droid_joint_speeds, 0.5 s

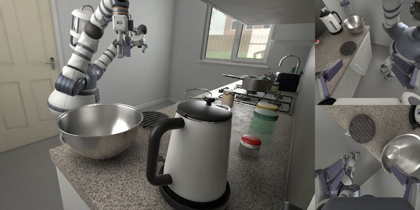R joints 169 -21 -67 77 32 -110 -51, 288 -329 1209, 3 -1 -100, -4 -100 1, 117. L joints 157 37 67 82 -6 -83 113, 305 49 1220, -22 -73 -65, -91 38 -13, 120. Torso joints 430. Camera 378 -1027 1246, 9 94 -32, 100 -7 5

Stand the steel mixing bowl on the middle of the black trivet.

[-0.19, -0.05, -0.53, 0.36, 0.20, 0.17, -0.32, 0.15, 0.00, 0.00, 0.00, 0.00, 0.00, 0.00, 0.00, 0.00, 0.000]
